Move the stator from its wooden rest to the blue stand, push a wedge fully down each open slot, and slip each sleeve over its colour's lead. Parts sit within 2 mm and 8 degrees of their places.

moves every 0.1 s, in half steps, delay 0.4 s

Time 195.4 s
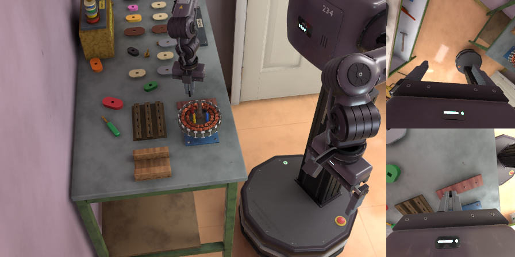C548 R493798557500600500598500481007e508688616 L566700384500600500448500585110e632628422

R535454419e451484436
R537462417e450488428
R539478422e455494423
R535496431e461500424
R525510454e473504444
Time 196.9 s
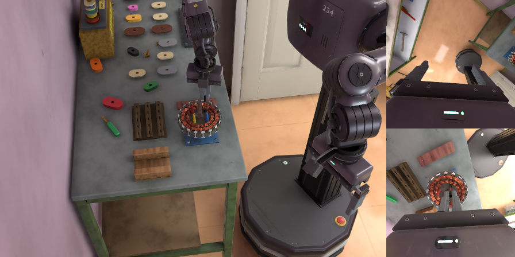C548 R506777527500600500598500481007e496682595 L566700384500600500448500585110e632627422

R502522502
R502526502
R502528500
R502520502
R500510502
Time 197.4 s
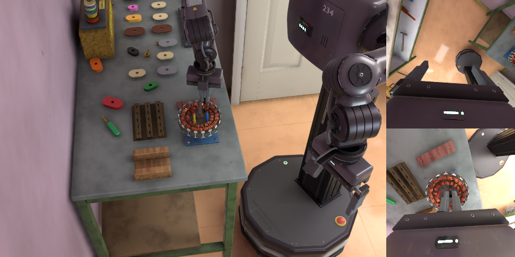C548 R506781527500600500598500481007e496684594 L566700384500600500448500585110e632627422

R502504502
hold
hold
hold
R502500502498498500509
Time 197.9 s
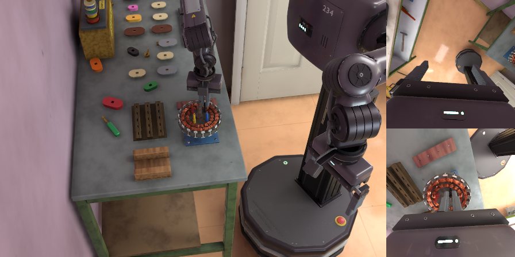C548 R506786527500600500598500481007e496686593 L566700384500600500448500585110e632627422

hold
R502498502500500500500
hold
hold
hold
R500496502
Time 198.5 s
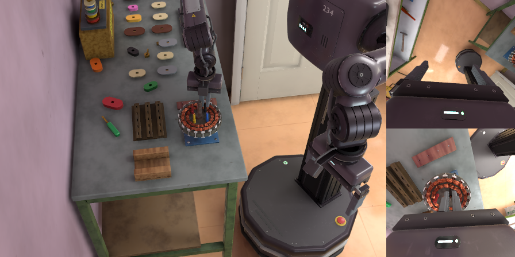C548 R506786527500600500598500482015e496687594 L566700384500600500448500585110e632627422

R500490502
R502482502500500502512
R502470500
R494470499
R480484496
R476496486
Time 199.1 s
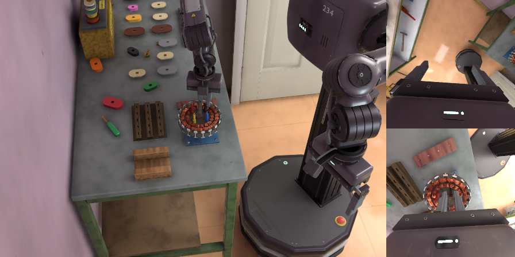C548 R506784527500600500598500482016e496686594 L566700384500600500448500585110e632627422

R484498475e490494468
R493498472
R497498481
R501500492
hold
